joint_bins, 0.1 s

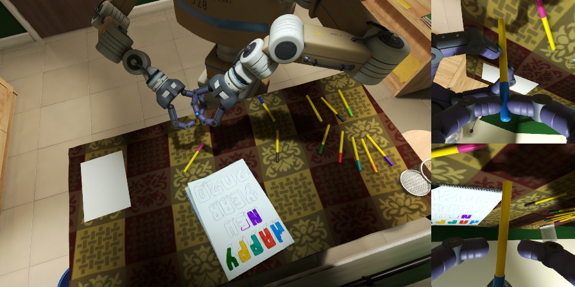R joints 74 4 -59 73 -62 -5 -20, 456 125 136, 7 80 -59, -97 19 14, 25, tips 0 -21 130, 0 21 131. L joints 94 47 -76 120 -60 -10 49, 466 128 179, 45 -55 -70, 47 82 -33, 4, tips 0 12 131, 0 -8 131. Torso joints 380. Camera 753 387 734, -37 -27 -89, -48 88 -6

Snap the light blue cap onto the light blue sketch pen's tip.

127 136 131 138 124 129 131 50 128 128 128 128 128 128 128 128 128 128 128 128 128 1 128 128 128 128 128 128 128
